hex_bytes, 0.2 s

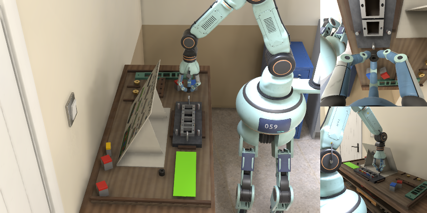R 104 1043 1684, -1 100 1, -81 -1 59, 18, tips 0 -16 146, 16 9 145, -14 8 146. Base. Camera 1165, -2 56 83, 100 3 0

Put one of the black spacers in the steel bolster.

8307E686681181E7EAFAD800800800800800800800800800800800800
